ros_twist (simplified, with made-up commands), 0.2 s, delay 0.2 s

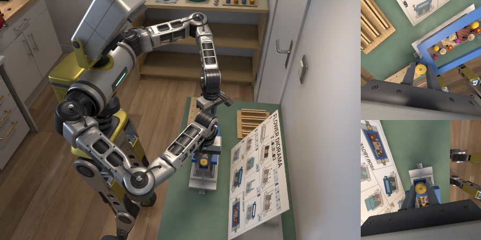R 441 -77 164, 0 0 -100, -98 -20 0, 25. L 407 156 164, 0 0 -100, -59 -81 0, 27. Base. Camera 581 -750 1065, -23 67 -71, 95 30 -2

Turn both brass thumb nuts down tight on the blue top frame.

right_twist: {linear: {x: 0.000, y: 0.000, z: 0.000}, angular: {x: 0.00, y: 0.00, z: 0.34}}
right_gripper: {position: 0.040}
left_twist: {linear: {x: 0.003, y: 0.003, z: 0.000}, angular: {x: 0.03, y: -0.01, z: 0.34}}
left_gripper: {position: 0.037}
cmd_vel: {linear: {x: 0.000, y: 0.000}, angular: {z: 0.00}}
